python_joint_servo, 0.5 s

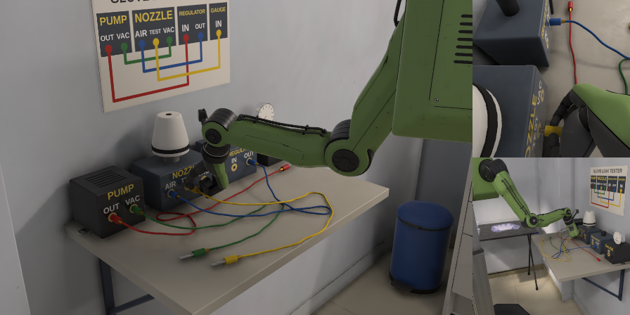R joints 19 15 77 -79 141, 587 -327 39, 72 15 -68, -46 -64 -62, 2, tips 14 35 106, 18 58 109, 6 45 63, -10 43 56. Torso joints 861. Base. Camera 117 678 570, 31 -88 -37, -95 -33 -1
arm.servo_j([0.335, 0.262, 1.349, -1.372, 2.464])
arm.gripper.move(0.002)
arm.move_thumb(0.014, 0.035, 0.106)
arm.move_index(0.018, 0.058, 0.109)
arm.move_middle(0.006, 0.045, 0.063)
arm.move_ring(-0.010, 0.043, 0.056)
torso.move(0.861)
base.move(0.000, 0.000, 0.000)

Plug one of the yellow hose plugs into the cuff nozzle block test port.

arm.servo_j([0.388, 0.265, 1.262, -1.322, 2.434])
arm.gripper.move(0.000)
arm.move_thumb(0.021, 0.057, 0.091)
arm.move_index(0.023, 0.035, 0.092)
arm.move_ring(-0.010, 0.043, 0.055)
